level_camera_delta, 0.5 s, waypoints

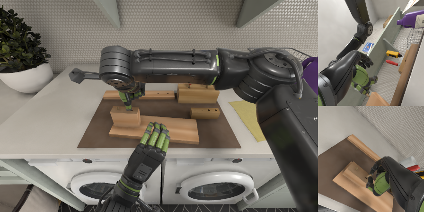R -99 314 360, 2 100 0, -3 0 100, 0, tips 18 35 107, 20 53 108, 7 44 65, -10 42 57, -22 42 52. L -5 336 253, 14 4 99, -60 80 5, 38, tips 15 -20 124, 21 -73 125, 4 -73 125, -12 -74 122, -28 -76 109. Base. Head 0 41. Camera 438, 0 66 75, 100 0 0

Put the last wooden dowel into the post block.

R502503500t501503499i500496497m500500500r500499501l500500500 L500500500500500500499t500501500i500500501m500500500r500500500l500500500 B500500500 E499500
